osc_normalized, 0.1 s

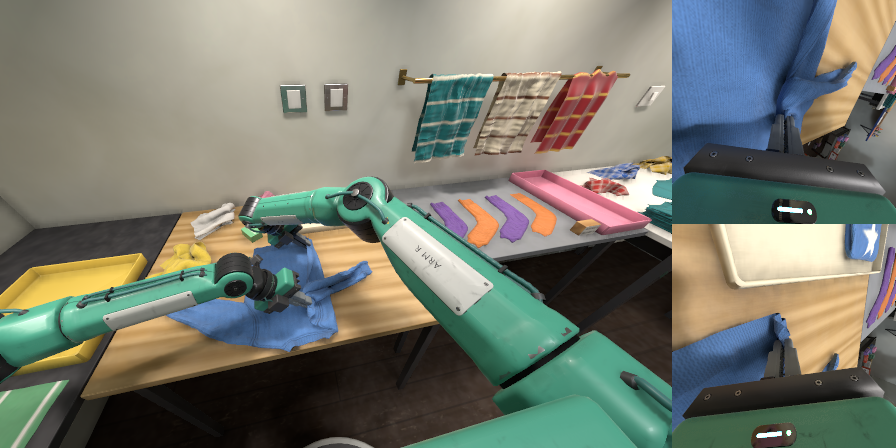R 708 -31 807, 4 -64 -76, 4 -76 65, 3. L 483 -8 811, 5 -65 -76, 5 -76 65, 3. Base. Head -12 38. Camera 140 -16 1341, 76 -16 -62, -21 -98 0

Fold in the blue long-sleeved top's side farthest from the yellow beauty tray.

[0.000, 0.000, 0.000, 0.000, 0.000, 0.000, 0.99, 0.000, 0.000, 0.000, 0.000, 0.000, 0.000, 0.98, 0.000, 0.000, 0.000, 0.000, 0.000]
